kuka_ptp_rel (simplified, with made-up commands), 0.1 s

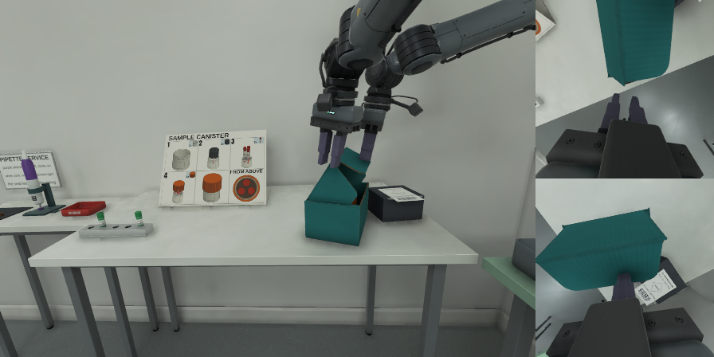R joints -30 -7 -38 99 51 -56 -34, 210 -26 202, 17 4 -99, 25 -97 0, 0. L joints -20 29 -41 112 -1 -70 -43, 233 139 217, 18 -3 -98, -98 3 -18, 20. Torso joints 762. Base. Camera -29 652 330, 64 -73 -25, -76 -65 -6

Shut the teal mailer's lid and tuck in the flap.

R: GRIP(1.0)
L: PTP_REL {A1 0.69, A2 -4.51, A3 5.40, A4 -1.92, A5 -9.83, A6 -3.14, A7 -5.34}
L: GRIP(60.0)
